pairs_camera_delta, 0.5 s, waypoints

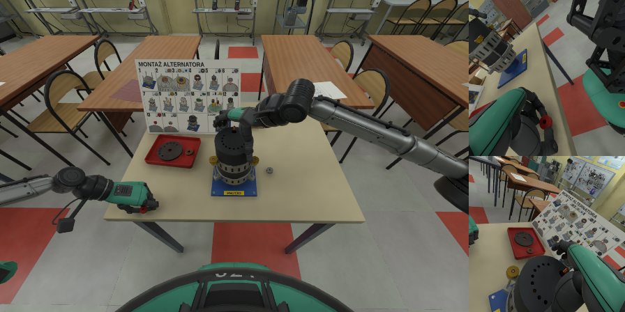R -8 -39 484, -25 66 71, -61 -68 41, 96, tips 15 -30 113, 21 122 113, 4 123 115, -12 119 114, -28 114 95. L -291 179 554, 0 63 78, -99 13 -10, 9, tips 17 -29 106, 18 -62 108, 7 -44 73, -10 -40 65, -21 -39 58. Base. Head 0 48. Camera 1366, 0 -63 -78

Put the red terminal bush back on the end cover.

R: position x=+2 y=-17 z=-22 rotation rx=+0.2 ry=+0.0 rz=-0.3 thumb thumb_x=+0 thumb_y=-1 thumb_z=-1 index index_x=+0 index_y=+1 index_z=-1 middle middle_x=+0 middle_y=+1 middle_z=-1 ring ring_x=+0 ring_y=+5 ring_z=-4 little little_x=-1 little_y=+7 little_z=-7 | L: position x=+0 y=-5 z=-7 grip=-9 thumb thumb_x=+1 thumb_y=-3 thumb_z=-2 index index_x=+1 index_y=+5 index_z=-2 middle middle_x=+0 middle_y=+0 middle_z=-6 ring ring_x=+0 ring_y=+0 ring_z=-6 little little_x=+1 little_y=-1 little_z=-4 | base forward=+0 left=+0 turn_left=+0.0
